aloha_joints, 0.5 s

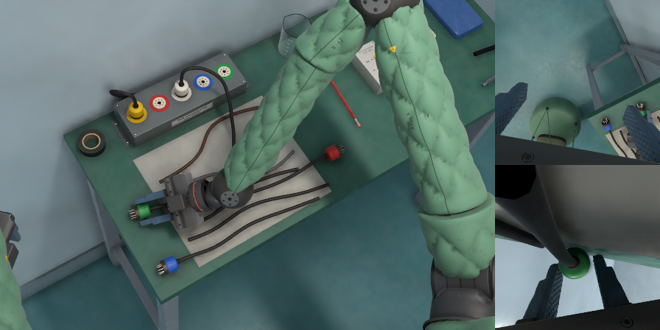R joints -38 140 6 131 159 40 119, 729 -302 23, 84 29 -45, -48 78 -40, 36. L joints 116 16 -97 70 -67 98 -125, 876 -33 319, 0 0 -100, 0 -100 0, 110. Torso joints 528. Camera 504 235 1424, 2 -45 -89, -97 -22 9
[2.020, 0.271, -1.701, 1.226, -1.168, 1.706, -2.186, 1.00, -0.669, 2.451, 0.106, 2.290, 2.779, 0.703, 2.078, 0.33, 0.528]

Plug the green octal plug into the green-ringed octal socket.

[2.020, 0.271, -1.701, 1.226, -1.168, 1.706, -2.186, 1.00, -0.668, 2.451, 0.107, 2.289, 2.779, 0.701, 2.079, 0.00, 0.528]
